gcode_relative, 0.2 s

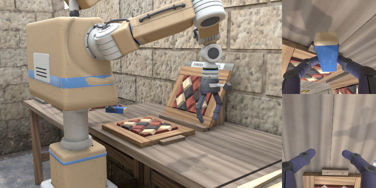R 368 -370 212, -1 0 -100, -100 -1 1, 54, tips 0 -36 146, 0 35 147. L 302 202 156, 28 -41 -87, 82 57 -1, 30, tips 0 22 145, 0 -25 146. Base. Camera -436 -1094 487, 56 81 -17, 82 -57 -1

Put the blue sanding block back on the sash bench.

T1 G91 G1 X0.0 Y0.0 Z0.0 A0.0 B0.0 C0.0 S54.0
T2 G91 G1 X32.9 Y51.5 Z-0.3 A0.2 B-0.3 C16.5 S15.6
